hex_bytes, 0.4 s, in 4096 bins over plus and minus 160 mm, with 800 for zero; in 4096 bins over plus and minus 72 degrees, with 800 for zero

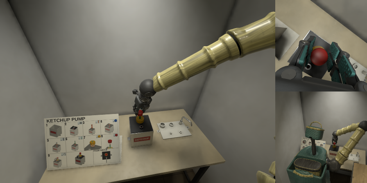R 9 447 513, -18 91 36, 89 -1 46, 39. Camera 694, 0 51 86, 100 0 0

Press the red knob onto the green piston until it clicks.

8188037CA800800800BBE
